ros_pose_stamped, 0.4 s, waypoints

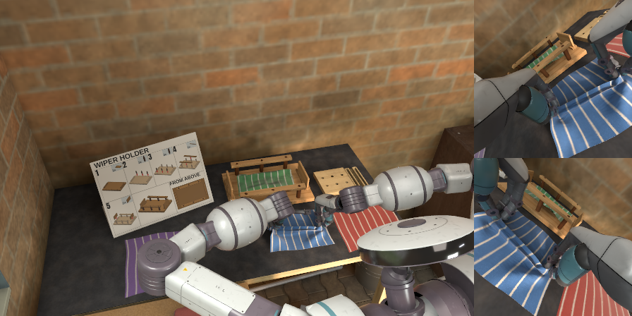R 668 -124 23, 0 1 -100, 100 1 0, 0, tips 18 46 151, 35 57 153, 6 74 152. L 703 59 43, 0 2 -100, -96 27 0, 0, tips 23 -53 151, 30 -71 154, 6 -66 152. Base. Camera -265 565 1261, 73 -26 -63, -35 -94 -1
right_pose: {position: {x: 0.6679, y: -0.1239, z: 0.0228}, orientation: {x: -0.704, y: -0.710, z: -0.003, w: 0.003}}
right_gripper: {position: 0.0000}
right_thumb: {thumb_x: 0.0184, thumb_y: 0.0463, thumb_z: 0.1507}
right_index: {index_x: 0.0347, index_y: 0.0569, index_z: 0.1531}
right_middle: {middle_x: 0.0059, middle_y: 0.0741, middle_z: 0.1517}
left_pose: {position: {x: 0.7031, y: 0.0594, z: 0.0430}, orientation: {x: -0.606, y: 0.796, z: 0.005, w: 0.006}}
left_gripper: {position: 0.0000}
left_thumb: {thumb_x: 0.0227, thumb_y: -0.0530, thumb_z: 0.1507}
left_index: {index_x: 0.0297, index_y: -0.0706, index_z: 0.1540}
left_middle: {middle_x: 0.0056, middle_y: -0.0664, middle_z: 0.1524}
base: {forward: 0.0000, left: 0.0000, turn_left: 0.000}

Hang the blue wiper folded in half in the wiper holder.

right_pose: {position: {x: 0.6731, y: -0.1246, z: 0.0353}, orientation: {x: -0.704, y: -0.710, z: -0.003, w: 0.003}}
right_thumb: {thumb_x: 0.0233, thumb_y: 0.0621, thumb_z: 0.1456}
right_index: {index_x: 0.0289, index_y: 0.0446, index_z: 0.1477}
right_middle: {middle_x: 0.0059, middle_y: 0.0732, middle_z: 0.1516}
left_pose: {position: {x: 0.7032, y: 0.0595, z: 0.0428}, orientation: {x: -0.605, y: 0.796, z: 0.005, w: 0.006}}
left_thumb: {thumb_x: 0.0240, thumb_y: -0.0683, thumb_z: 0.1445}
left_index: {index_x: 0.0291, index_y: -0.0577, index_z: 0.1487}
left_middle: {middle_x: 0.0059, middle_y: -0.0629, middle_z: 0.1506}
base: {forward: 0.0000, left: 0.0001, turn_left: 0.000}
